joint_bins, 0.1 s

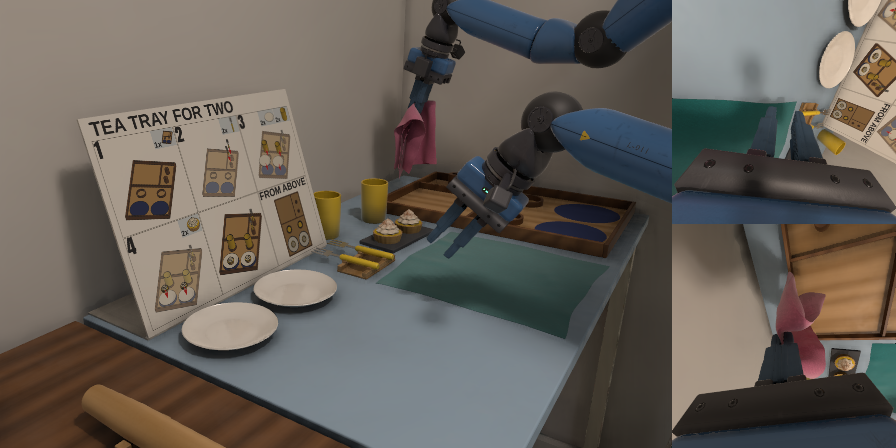R joints 16 42 66 3 -90 -98, 706 -389 224, 30 -4 -95, -94 14 -30, 3. L joints -21 -9 111 -12 -69 -70, 487 101 107, 57 -2 -82, 82 -3 57, 22. Torso joints 742. Base. Camera 278 885 411, 42 -85 -33, -90 -44 0

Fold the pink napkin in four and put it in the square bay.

128 128 128 128 128 128 14 128 128 128 128 128 128 60 128 128 128 128
